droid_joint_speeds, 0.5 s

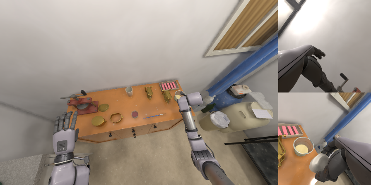R joints 11 18 100 -14 -92 58, 486 -460 179, 0 0 -100, 48 -88 0, 57, tips 15 7 124, 23 78 125, 5 79 125, -12 42 56, -28 39 51. L joints -32 12 139 -35 -14 29, 405 291 365, 86 16 -49, -51 20 -84, 96, tips 15 12 123, 26 -105 124, 5 -106 125, -16 -106 122, -40 -102 103. Torso joints 553. Base. Head -10 58. Camera 228 -12 852, 52 -9 -85, -17 -99 0

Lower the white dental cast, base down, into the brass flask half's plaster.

[-0.11, 0.29, 0.15, 0.55, 0.28, -0.48, 0.56, 0.000, 0.000, 0.000, 0.000, 0.000, 0.000, 0.000, 0.000, 0.000, 0.000, 0.000, 0.000, 0.000, 0.000, 0.000, 0.00, 0.00, 0.00, -0.02, 0.00, 0.02, 0.00, 0.000, 0.000, 0.000, 0.000, 0.000, 0.000, 0.000, 0.000, 0.000, 0.000, 0.000, 0.000, 0.000, 0.000, 0.000, 0.000, 0.000, 0.000, 0.000, 0.00, 0.00]
